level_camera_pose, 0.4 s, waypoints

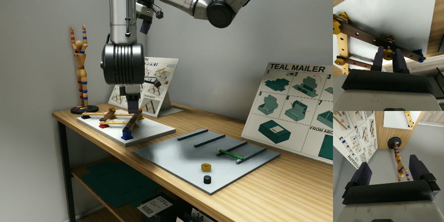R -128 -60 1193, -35 93 13, -50 -6 -86, 94. L -131 246 970, 0 100 0, 19 0 -98, 26. Camera 336, 0 25 97, 100 1 0
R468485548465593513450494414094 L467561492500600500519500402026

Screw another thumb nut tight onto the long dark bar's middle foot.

L467562492500600500533500406001
